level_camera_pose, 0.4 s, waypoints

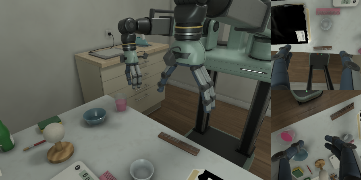R -26 306 686, 5 98 -18, 41 -18 -90, 56, tips 0 -42 146, 12 32 147, -12 32 147. L 115 216 391, 0 100 0, -68 0 73, 126, tips 0 75 145, 12 -74 147, -12 -74 147. Camera 509, -2 44 90, 100 5 0
R494576421505598482541482410056t500500500i500500500m500500500 L529554348500600500432500573126t500500500i500500500m500500500

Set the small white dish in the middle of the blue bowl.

R496587394504596472524471407036t500513499i500493499m500493499
